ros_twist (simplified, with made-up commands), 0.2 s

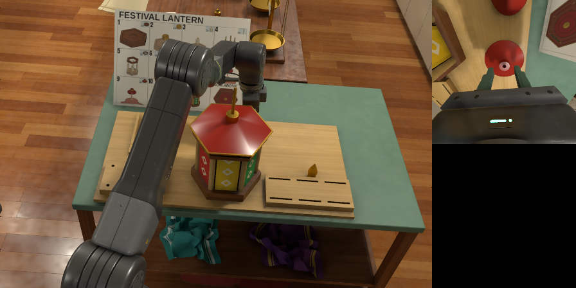R 770 56 70, 4 -8 -100, 88 48 0, 46. Base. Camera -237 -355 1039, 63 32 -71, 51 -86 6

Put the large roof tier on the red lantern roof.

twist: {linear: {x: -0.001, y: 0.002, z: -0.046}, angular: {x: 0.00, y: 0.00, z: 0.00}}
gripper: {position: 0.046}
cmd_vel: {linear: {x: 0.000, y: 0.000}, angular: {z: 0.00}}
